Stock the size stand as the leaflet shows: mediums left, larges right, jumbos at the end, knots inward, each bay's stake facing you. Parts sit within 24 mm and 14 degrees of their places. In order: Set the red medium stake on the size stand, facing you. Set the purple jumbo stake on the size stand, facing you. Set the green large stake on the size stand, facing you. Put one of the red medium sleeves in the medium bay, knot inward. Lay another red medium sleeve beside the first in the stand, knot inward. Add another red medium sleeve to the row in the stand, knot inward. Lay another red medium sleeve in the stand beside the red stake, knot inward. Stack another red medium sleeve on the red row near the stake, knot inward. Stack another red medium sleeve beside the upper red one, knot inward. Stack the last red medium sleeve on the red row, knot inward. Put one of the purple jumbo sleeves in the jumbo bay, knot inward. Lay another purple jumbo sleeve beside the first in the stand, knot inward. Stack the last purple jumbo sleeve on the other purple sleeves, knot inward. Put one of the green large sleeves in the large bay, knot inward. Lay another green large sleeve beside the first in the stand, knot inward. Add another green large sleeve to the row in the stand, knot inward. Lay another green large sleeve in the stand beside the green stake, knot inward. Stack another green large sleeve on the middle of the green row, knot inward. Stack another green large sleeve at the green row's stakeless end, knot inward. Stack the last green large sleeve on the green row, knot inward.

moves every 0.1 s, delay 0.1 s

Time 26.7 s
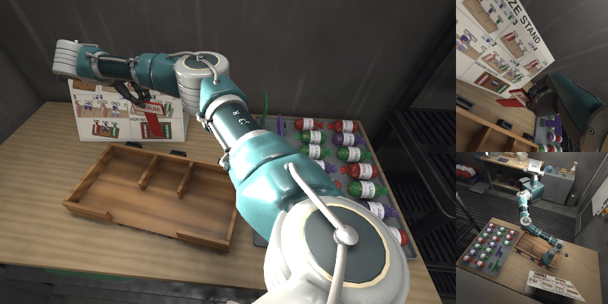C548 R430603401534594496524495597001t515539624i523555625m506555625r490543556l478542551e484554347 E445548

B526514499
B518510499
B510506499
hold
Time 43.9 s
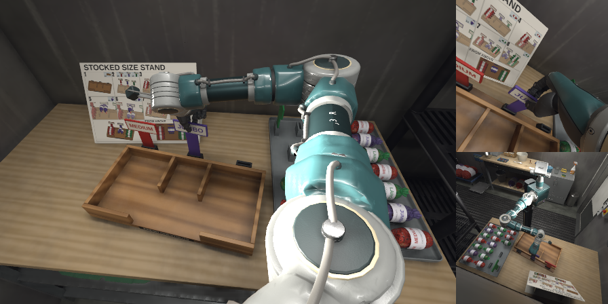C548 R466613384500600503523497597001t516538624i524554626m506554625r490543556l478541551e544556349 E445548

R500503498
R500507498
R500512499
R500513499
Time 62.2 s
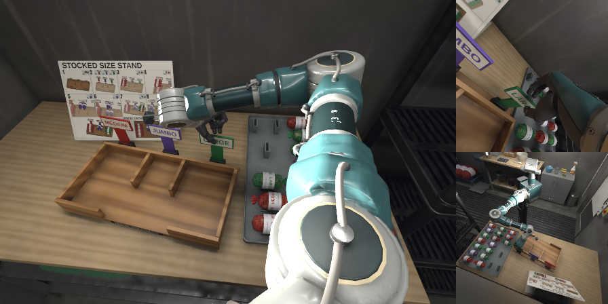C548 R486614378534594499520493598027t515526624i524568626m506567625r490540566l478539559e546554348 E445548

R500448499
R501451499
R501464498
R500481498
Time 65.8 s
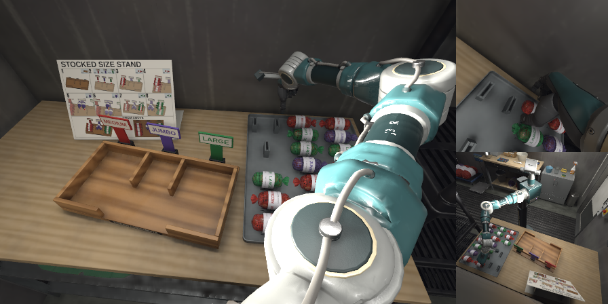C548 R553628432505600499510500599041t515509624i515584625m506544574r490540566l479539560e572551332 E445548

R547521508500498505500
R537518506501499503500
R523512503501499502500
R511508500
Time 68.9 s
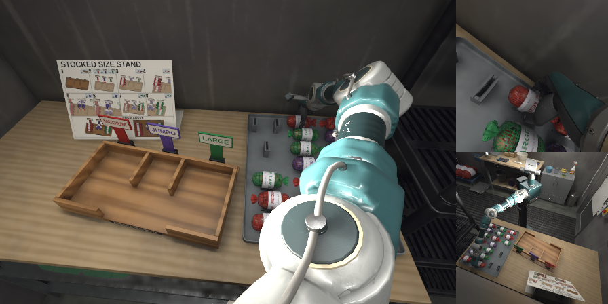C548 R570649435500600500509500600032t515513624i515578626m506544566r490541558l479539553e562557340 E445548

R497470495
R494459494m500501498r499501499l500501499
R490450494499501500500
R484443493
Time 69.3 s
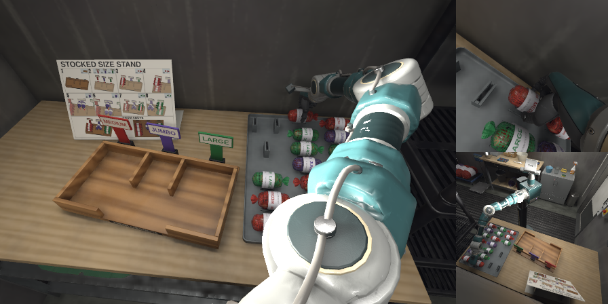C548 R569637434500600500509500600033t515513624i515578626m506544563r490542557l478541551e571552333 E445548

R479440493498501500500r500501499l500501500
R474441493
R470443493498500500500
R465449492498500500500
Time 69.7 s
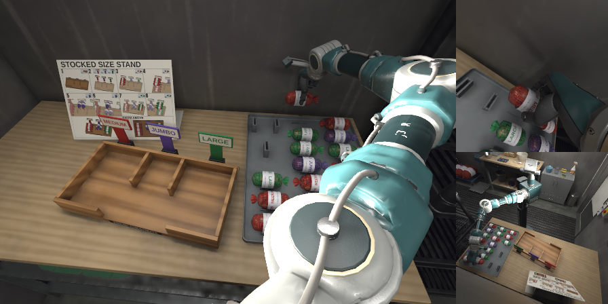C548 R560613432500600498510502600033t515513624i515578626m506545563r490543556l478542551e576548328 E445548

R459458490497501501500
R452470487496501501500
R445481484496501501500
R440491483496501500500
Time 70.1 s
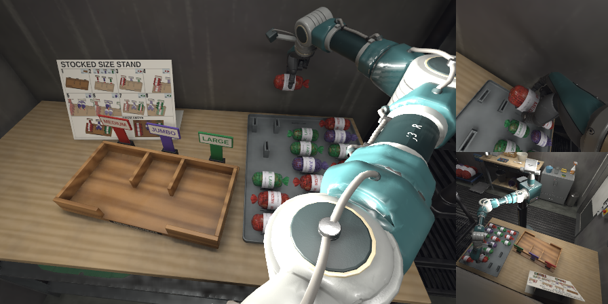C548 R543598428499600494511506599033t515513624i515578626m506545563r490543556l478542551e574548330 E445548

R438496481496501500500
R436499481495501501500
R436499480495501501500
R437499479495501501500
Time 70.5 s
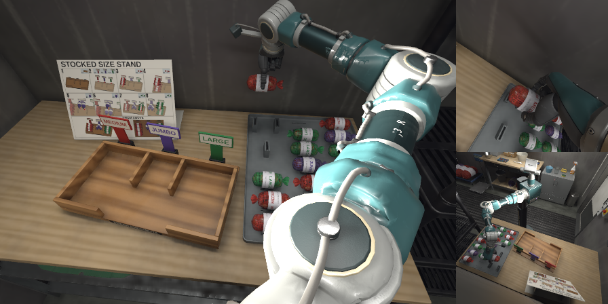C548 R518597421498599488512513598033t515513624i515578626m506545563r490543556l478542551e566550337 E445548

R437499477496502501500
R438499475496502501500
R439499473495501501500
R440499472495501501500
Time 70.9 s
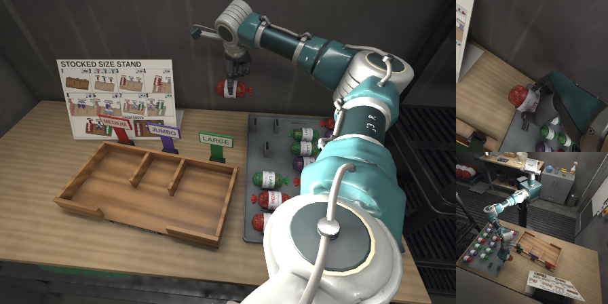C548 R493597412497598481514519597033t515513624i515578626m506545563r490543556l478542551e554553344 E445548

R440499471496501501500
R441499471496501501500e458505515
R441498470495501501500e458504512
R442498469495501501500e454503511
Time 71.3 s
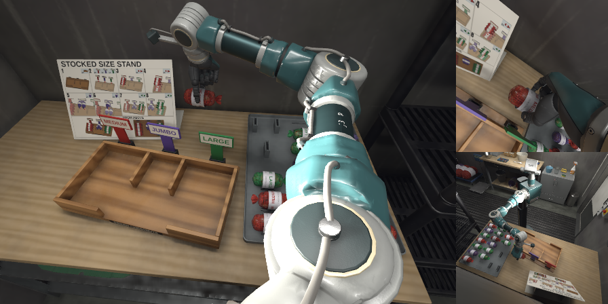C548 R468597400496597475516525596033t515514624i515578626m506545563r490543556l478542551e538556350 E445548

R442499467496501501500e455503508
R443499466496502501500
R444499464496502501500
R445499462495501501500
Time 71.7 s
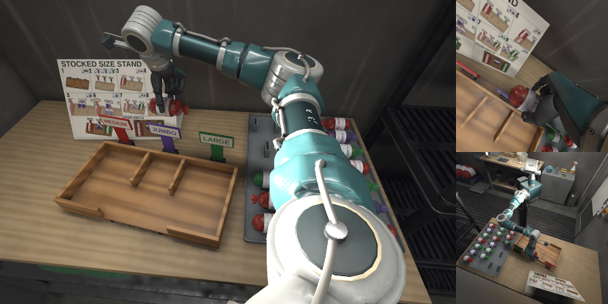C548 R445597387494595469517531593033t515514624i515578626m506545563r490543556l478542551e520557353 E445548

R446499462495501501500
R447501462496501501500
R448504463496501501500e453502492
R451511464496501501500t502518497i501482496
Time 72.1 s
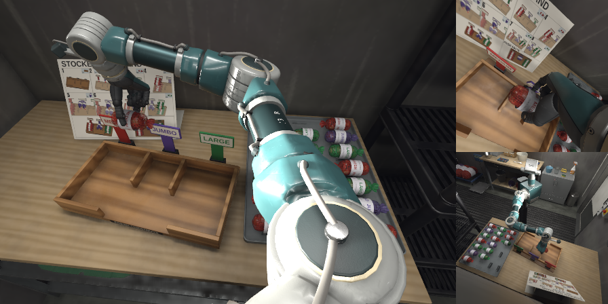C548 R423597373493593463518538591033t515514624i515578626m506545563r490543556l478542551e500559351 E445548

R454518465496501501500
R458529466497501501500
R462537468497501501500
R466543470497501501500
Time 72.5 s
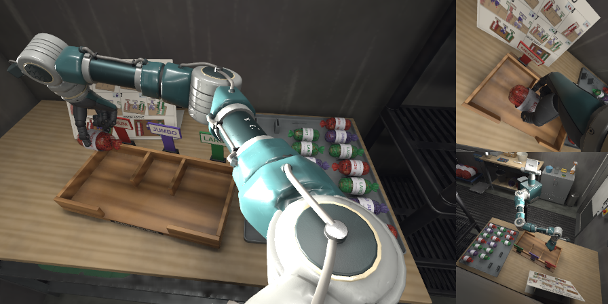C548 R404606359491590458519543588033t516514624i514578625m506545563r490543556l478542551e485564346 E445548

R470544472498501502500e473518484
R474540476498501501500
R480533481
R486525486499500501500
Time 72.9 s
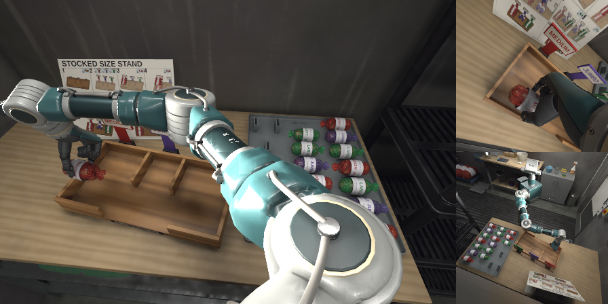C548 R392623349490589455520546586033t516514624i514578625m506545563r490543556l478542551e475571339 E445548

R493516492
R498508496
R500502498t500518497
hold
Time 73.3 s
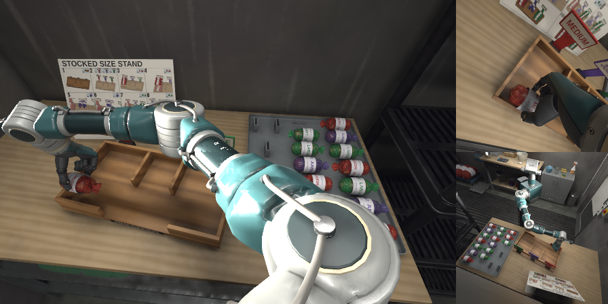C548 R389630346489588454520547586033t516514624i514578625m506545563r490543556l478542551e473573337 E445548

hold
hold
R500504500
R500511502500499499500
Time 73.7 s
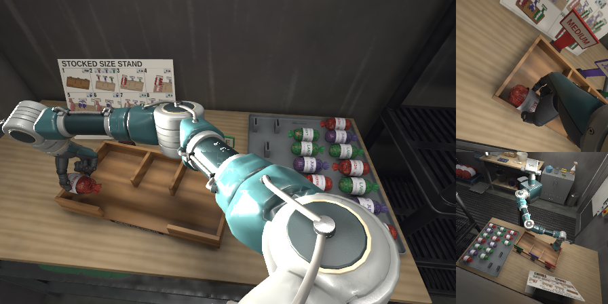C548 R389630346489588454520547586033t516514624i514578625m506545563r490543556l478542551e473574337 E445548

R500518502500498499500
R499521501500498499500
R500522499
R501521499t499518498
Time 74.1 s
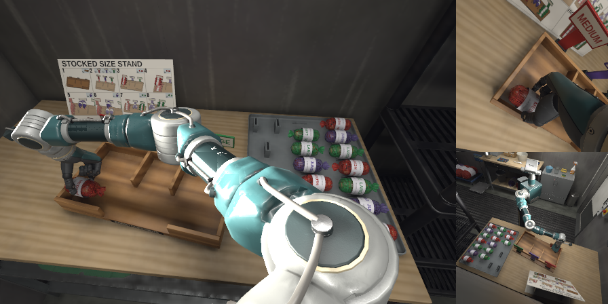C548 R388639347491588454519547586033t516514624i514578625m506545563r490543556l478542551e471577335 E445548

R501517499
R501513498t500514498i502486498
R500507498t501505500i501495500
Rt502500500i500501500
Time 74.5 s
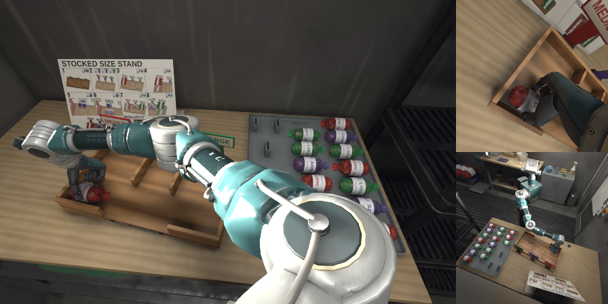C548 R389645347491588454519547586033t514513624i515578625m506545563r490543556l478542551e471580334 E445548

Rt501499500i499501500
R501500499t501498500i500502500
Rt501498500i500502500
Rt501497500i500503500
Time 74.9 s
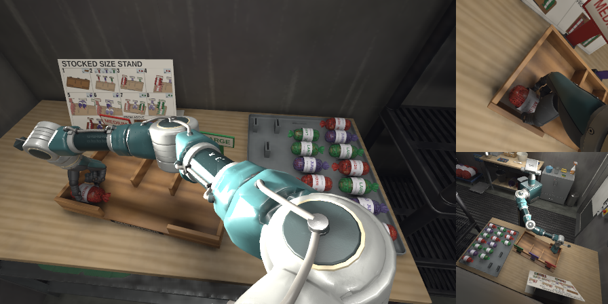C548 R388645348491588454519547586037t515511625i515581625m506545563r490543556l478542551e471580334 E445548

Rt500498500m500500501r500500501l500500501
Rm500499505r500500503l501498503
Rt499500500m500499506r500500503
Rl501498502
Rr500500502l500500502
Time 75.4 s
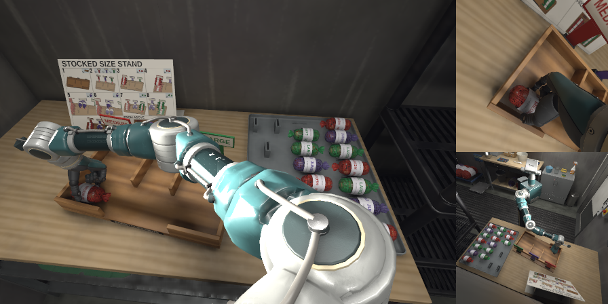C548 R389645348491588454519547586039t515510625i514583625m506544568r490542559l478540554e471580334 E445548

Rr500499501
R501495501r500499501
R502489504m500500501r500499501l500500501
R506481508501497500500m500500503r500499503l501499502
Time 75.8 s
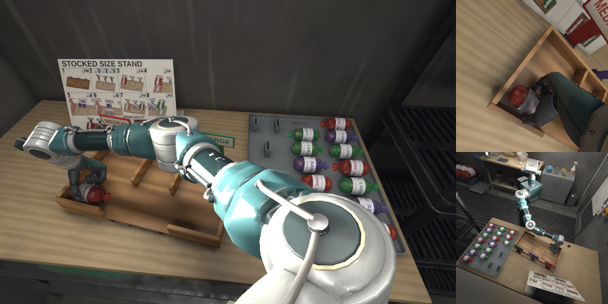C548 R389644348491588454519547586039t515510625i514583625m506544569r490542561l478540555e471579334 E445548

R512476511501493500500t500499500i500502500m500500504r500498503l501499503
R522471515502486500500m500500504r500499503e523484520
R532469516503480500500r500500502l500500502
R544472516504472500500r500500502
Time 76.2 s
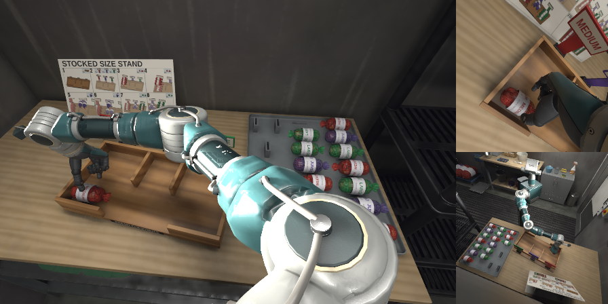C548 R395635354497589455507545589040t515509625i514585625m506544573r490540564l479539558e481573342 E445548

R552479513504466500500
R557486511505461501500i501500500r500500501
R560491508505459502500
R562496506505458502500
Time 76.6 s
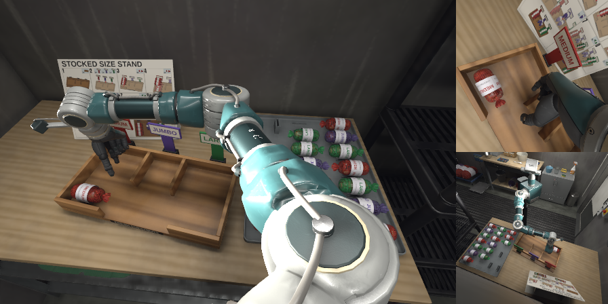C548 R417627359516593466463538585041t515509625i515585625m506544574r490540566l478539559e507570350 E445548

R562498504504458503500
R562499501503458504500
R563499499502458504500
R563499497502458505500
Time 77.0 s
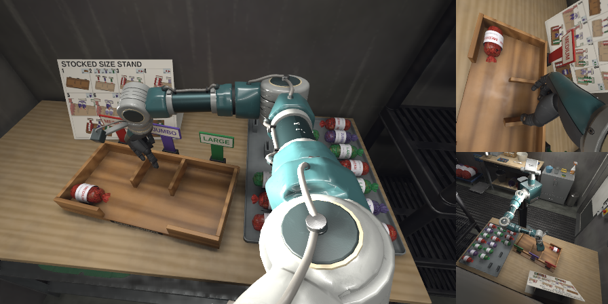C548 R442626362525595484420530551041t515509625i515585625m506544574r490540566l478539559e536565350 E445548

R563499496501458506500
R563499493500459506500
R562500492499459505500
R560500489498460505500
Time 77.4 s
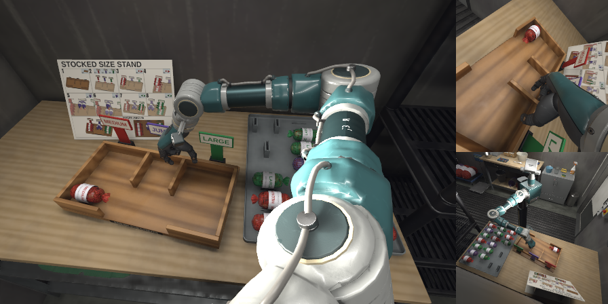C548 R467626361521598501402521499041t515509625i515585625m506544574r490540566l478539559e560555341 E445548

R560500488497460505500
R561501485496459505500e530481478
R563502484495458505500e525486479
R563504481494458505500
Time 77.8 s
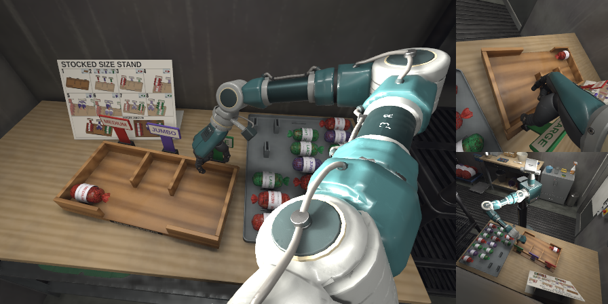C548 R491627356511599509417514446041t515509625i515585625m506544574r490540566l478539559e573546332 E445548

R563507480494458503500
R559511478493459502500
R555514478493462501500
R547515481494468500500
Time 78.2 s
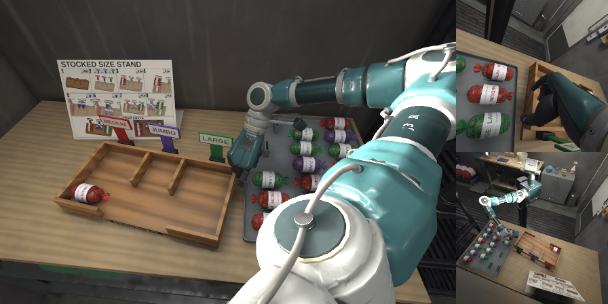C548 R515630348501600505459505409041t515509625i515585625m506544574r490540566l478539559e578541326 E445548

R537514485496475500500
R523511490497484499500
R513509494498491499500
R505505498499496499500
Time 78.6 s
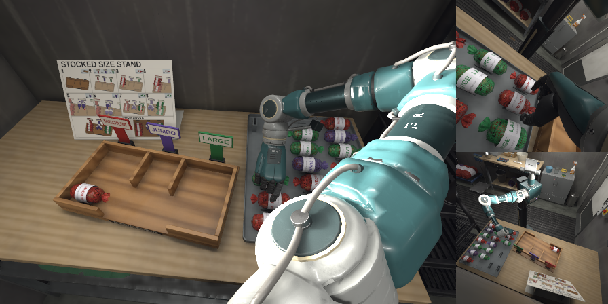C548 R528635343499600501489501401041t515509625i515585625m506544574r490540566l478539559e578540326 E445548

hold
R500500499
hold
hold
R499500499
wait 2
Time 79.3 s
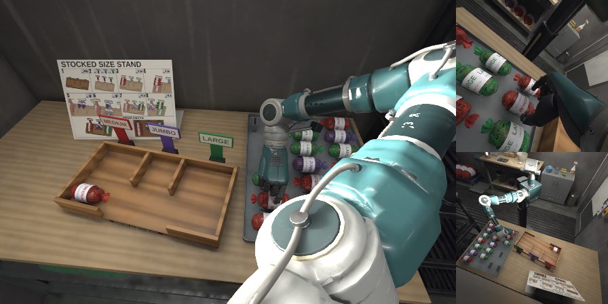C548 R529636343500600500491500400041t515509625i515585625m506544574r490540566l478539559e578540326 E445548

hold
R499500499
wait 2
R500507499500499500500
R501515498
R501523498
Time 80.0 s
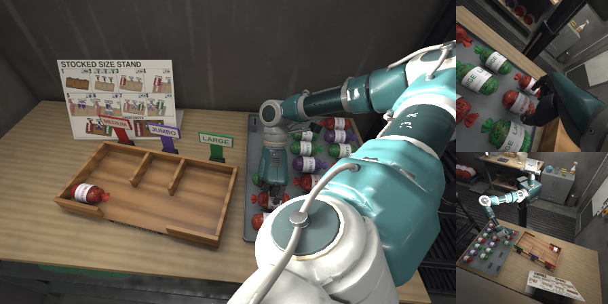C548 R529639343500600500492500400041t515509625i515585625m506544574r490540566l478539559e576542328 E445548

R501525498
R501522498500499500500
R500515498t500502500i500497500
R500509499t500504500i500495500
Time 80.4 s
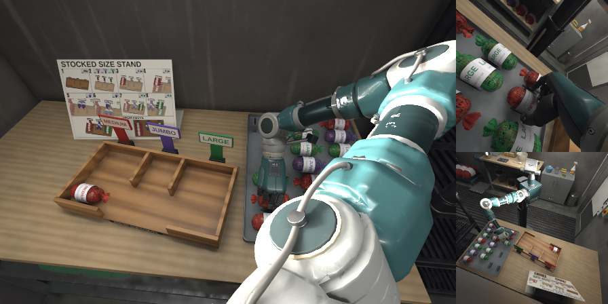C548 R529648342500600500492500400040t515509625i515584625m506544574r490540566l478539559e573545331 E445548

R500504499i500495500
Rt500504500i500495500
Ri500495500
Ri500497500
Rt501509499i501491499m500500498r500500498l501500499
Rt501516498i501485498m500500497r500500497l501500497
Rt501517498i501483498m500500497r500500497
